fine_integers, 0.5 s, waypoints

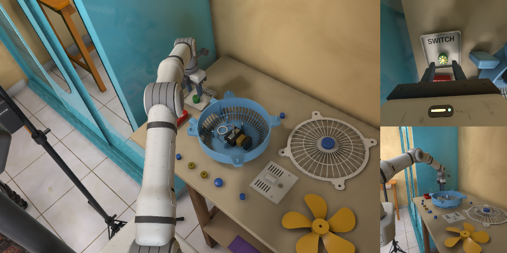R 636 450 66, 0 0 -100, 8 -100 0, 42. Camera 20 -334 1095, 36 51 -78, 68 -72 -16
63554,44992,6639,-31346,-1202,-65,4229

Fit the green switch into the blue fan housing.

63624,45199,3072,-31272,-1209,-85,229
